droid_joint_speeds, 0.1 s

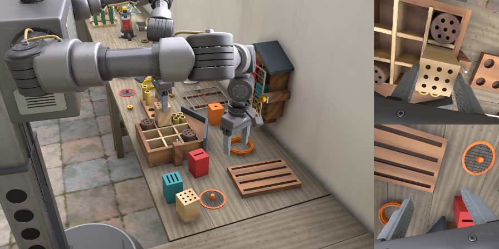R joints 97 20 -116 83 -67 9 34, 581 -198 947, 0 0 -100, -87 -49 0, 74. L joints 98 13 -113 122 -68 -5 23, 400 104 949, 0 0 -100, -11 99 0, 51. Torso joints 801. Base. Camera 231 -1013 1585, 19 82 -54, 97 -23 0

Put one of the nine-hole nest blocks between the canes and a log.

[0.00, 0.01, 0.00, 0.01, 0.00, 0.00, 0.00, 0.33, -0.02, -0.02, -0.01, -0.01, 0.00, -0.02, 0.00, 0.63, 0.000, 0.000, 0.000, 0.00]
